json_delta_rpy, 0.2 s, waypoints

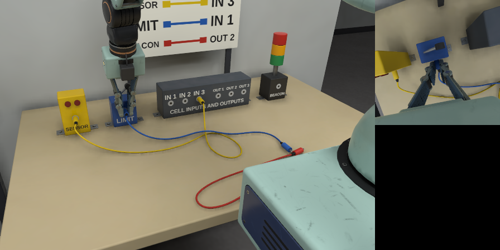R 671 194 866, 26 1 -97, 1 -100 -1, 13. Base. Camera -132 315 1250, 82 -31 -48, -36 -93 0

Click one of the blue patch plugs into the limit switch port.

{"arm": {"position": {"x": -0.9, "y": 0.3, "z": 1.1}, "rotation": {"roll": -0.1, "pitch": -0.2, "yaw": 0.0}, "grip": 0.00}, "base": {"forward": 0.1, "left": 0.0, "turn_left": 0.0}}
